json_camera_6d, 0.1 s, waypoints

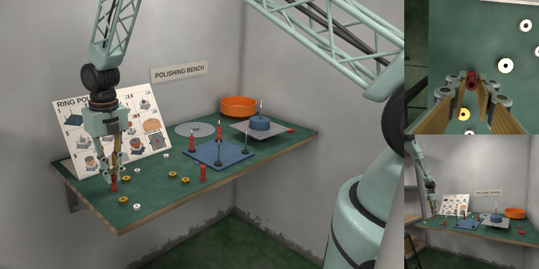R -304 136 1103, -1 92 39, 78 -24 58, 18. Base. Camera 625, 1 -92 -39
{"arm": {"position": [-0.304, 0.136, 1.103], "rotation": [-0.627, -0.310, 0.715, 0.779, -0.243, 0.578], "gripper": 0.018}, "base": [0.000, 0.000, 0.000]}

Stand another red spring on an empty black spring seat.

{"arm": {"position": [-0.289, 0.125, 1.107], "rotation": [-0.633, -0.309, 0.710, 0.774, -0.243, 0.584], "gripper": 0.008}, "base": [0.000, 0.000, 0.000]}
